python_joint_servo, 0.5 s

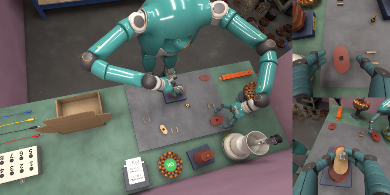R joints 83 80 -60 125 -61 43 -141, 407 -64 114, 1 77 -64, 97 14 19, 24, tips 0 -23 146, 12 14 145, -12 23 147. L joints 97 60 -76 71 -56 64 -161, 616 139 59, 6 -58 -81, -99 6 -12, 76, tips 0 47 146, 12 -47 147, -12 -46 146. Torso joints 437. Base. Camera 742 -404 1062, -31 15 -94, 23 97 8
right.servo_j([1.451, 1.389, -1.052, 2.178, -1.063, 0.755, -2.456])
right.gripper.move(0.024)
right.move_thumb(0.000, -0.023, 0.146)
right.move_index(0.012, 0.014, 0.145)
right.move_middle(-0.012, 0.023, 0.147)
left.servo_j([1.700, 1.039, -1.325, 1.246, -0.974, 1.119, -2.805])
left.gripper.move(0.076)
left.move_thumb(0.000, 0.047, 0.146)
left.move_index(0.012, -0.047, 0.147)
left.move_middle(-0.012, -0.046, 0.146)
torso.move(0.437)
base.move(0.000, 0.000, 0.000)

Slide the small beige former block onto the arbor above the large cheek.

right.servo_j([1.455, 1.390, -1.047, 2.176, -1.057, 0.761, -2.455])
right.gripper.move(0.047)
right.move_thumb(0.000, -0.036, 0.146)
right.move_index(0.012, 0.032, 0.146)
right.move_middle(-0.012, 0.036, 0.147)
left.servo_j([1.669, 1.018, -1.331, 1.244, -0.993, 1.074, -2.793])
left.gripper.move(0.039)
left.move_thumb(0.000, 0.029, 0.146)
left.move_index(0.012, -0.025, 0.146)
left.move_middle(-0.012, -0.024, 0.147)
